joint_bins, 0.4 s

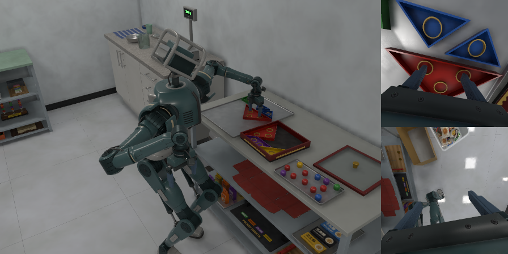R joints 148 94 -123 124 -79 113 -128, 298 -405 217, 0 -1 -100, -32 -95 1, 110. L joints 96 110 -109 105 -96 78 57, 254 570 28, 0 1 -100, 87 -49 0, 82. Torso joints 342. Base. Camera 900 -1315 1118, -44 73 -52, 87 49 -5

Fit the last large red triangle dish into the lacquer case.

128 128 128 128 128 128 128 255 127 127 125 127 128 124 128 189 128 128 128 128
